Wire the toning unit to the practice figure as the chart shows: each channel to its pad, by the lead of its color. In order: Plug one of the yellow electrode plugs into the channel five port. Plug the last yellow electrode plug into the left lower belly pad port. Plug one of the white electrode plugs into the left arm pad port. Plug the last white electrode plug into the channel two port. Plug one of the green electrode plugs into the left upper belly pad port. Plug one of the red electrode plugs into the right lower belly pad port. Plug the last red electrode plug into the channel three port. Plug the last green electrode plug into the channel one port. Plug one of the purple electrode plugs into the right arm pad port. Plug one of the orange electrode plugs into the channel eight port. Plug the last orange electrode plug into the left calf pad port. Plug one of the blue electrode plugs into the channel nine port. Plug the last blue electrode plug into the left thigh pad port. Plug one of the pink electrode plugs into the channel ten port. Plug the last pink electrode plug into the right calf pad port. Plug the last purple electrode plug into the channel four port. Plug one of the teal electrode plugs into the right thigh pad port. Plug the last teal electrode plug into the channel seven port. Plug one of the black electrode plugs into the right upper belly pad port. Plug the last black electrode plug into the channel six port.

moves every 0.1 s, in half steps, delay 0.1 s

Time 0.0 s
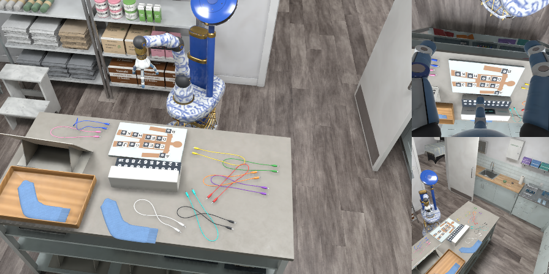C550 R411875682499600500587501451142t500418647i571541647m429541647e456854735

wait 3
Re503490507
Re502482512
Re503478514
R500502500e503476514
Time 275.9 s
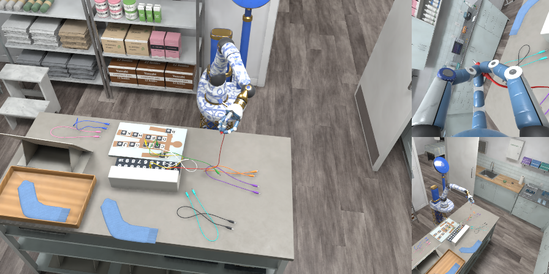C550 R528841547450530419515595526001t500495643i510501644m490502644e531810673

R499454508492498505500
R497406518485494509500
R496388524483494509500
R498390520483496509500
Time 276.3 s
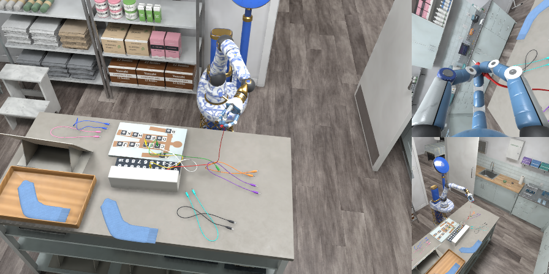C550 R527824551451520415510598518001t500495643i510501644m491502644e529808679

R499394516483496509500
R497392516483494509500
R496390518483494509500
R495390516485496507500
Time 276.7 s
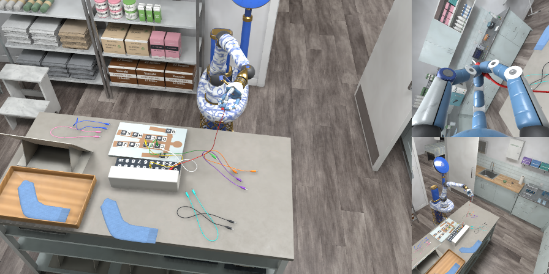C550 R527800555454506412502600506001t500495643i510501644m491502644e528807685

R497390514486498505500
R497392514489498507500
R497392514489496507500
R497392514490496505500
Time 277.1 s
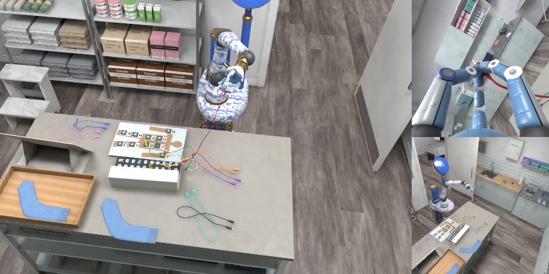C550 R526775558455496411498600497001t500495643i510501644m491502644e528807685

R497398512492498503500
R499412510492498503500
R500448506
hold
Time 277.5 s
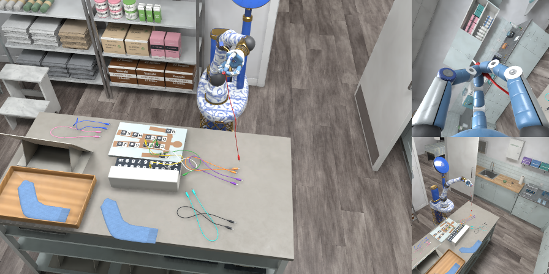C550 R526757561457493410496600493001t500495643i510501644m491502644e529809679

hold
hold
hold
hold
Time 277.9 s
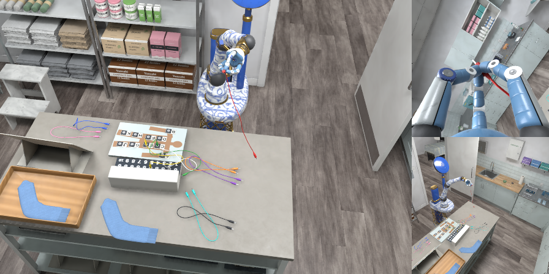C550 R526757561457492410496600493001t500495643i510501644m491502644e529808679

hold
hold
hold
hold
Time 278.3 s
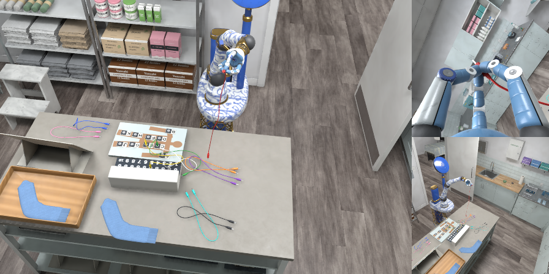C550 R526757561457492410496600493001t500495643i510501644m491502644e529808679

hold
hold
hold
hold
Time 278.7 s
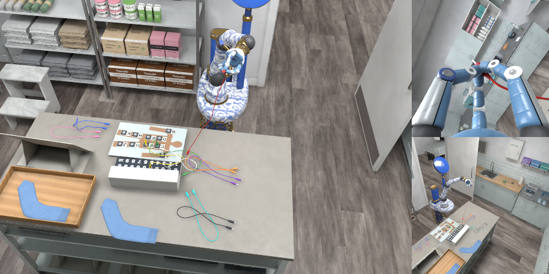C550 R526757561457492410496600493001t500495643i510501644m491502644e529808679

hold
hold
hold
hold
